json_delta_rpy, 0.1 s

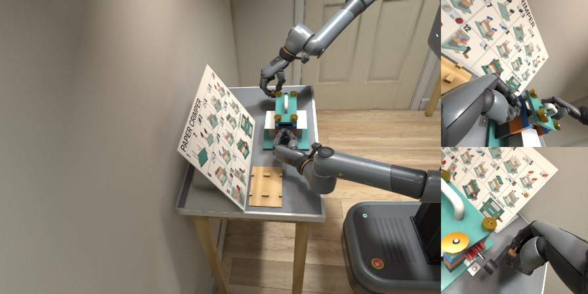R 560 -255 892, -2 4 -100, 98 18 -1, 11, tips 18 34 123, 25 63 123, 6 60 124, -14 43 56. L 525 -20 887, -6 -100 0, -98 5 18, 0, tips 15 -41 123, 24 -52 125, 6 -50 124, -13 -41 61. Base. Camera 566 772 1609, 17 -70 -69, -99 -10 -14

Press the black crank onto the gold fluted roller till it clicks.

{"right": {"position": {"x": 0.2, "y": 2.5, "z": 0.3}, "grip": 0.00}}
